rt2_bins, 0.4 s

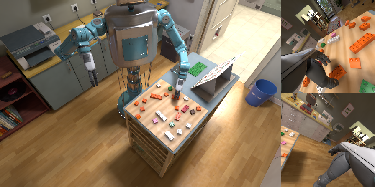R 476 -318 442, 0 0 -100, 100 0 0, 96, tips 15 -12 123, 21 106 124, 4 106 125. L 459 242 65, 0 0 -100, -89 46 0, 58, tips 15 -10 125, 24 -83 125, 6 -83 125. Base. Camera 1140 -232 1099, -59 15 -80, 26 96 -1

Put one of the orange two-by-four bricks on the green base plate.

0 128 128 128 128 128 128 0 128 128 128 128 128 128 128 128 128 128 128 120 128 128 128 116 128 125 128 128 132 129 127 132 128 128 128 128
